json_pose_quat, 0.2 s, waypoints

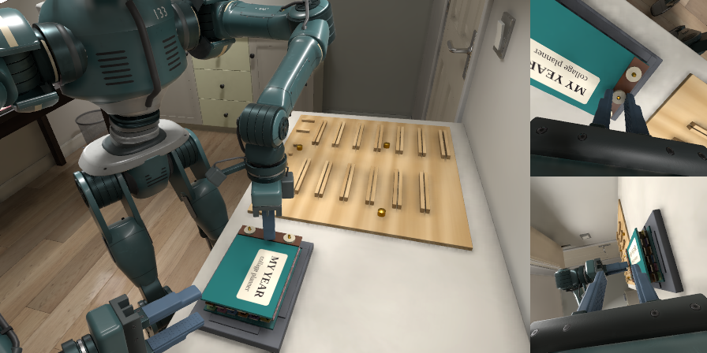R 557 -209 105, 7 99 -14, 5 -14 -99, 40. L 487 0 69, 0 -1 -100, -73 69 -1, 19. Base. Camera 863 -327 521, -63 54 -56, 68 73 -6
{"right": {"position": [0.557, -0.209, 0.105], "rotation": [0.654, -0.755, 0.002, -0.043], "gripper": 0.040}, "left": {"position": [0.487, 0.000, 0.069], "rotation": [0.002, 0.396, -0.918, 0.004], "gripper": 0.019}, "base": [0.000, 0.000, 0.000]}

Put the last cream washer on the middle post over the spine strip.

{"left": {"position": [0.487, 0.000, 0.067], "gripper": 0.000}}
